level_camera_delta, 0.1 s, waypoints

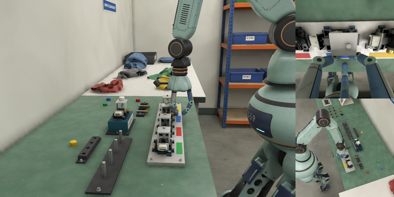R 120 328 972, -1 100 -1, 60 1 80, 22, tips 0 -18 147, 17 10 147, -16 10 146. Base. Camera 364, 0 27 96, 100 2 0

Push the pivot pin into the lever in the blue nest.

R502493500500500500501t500500500i500500500m499500500 B500500500
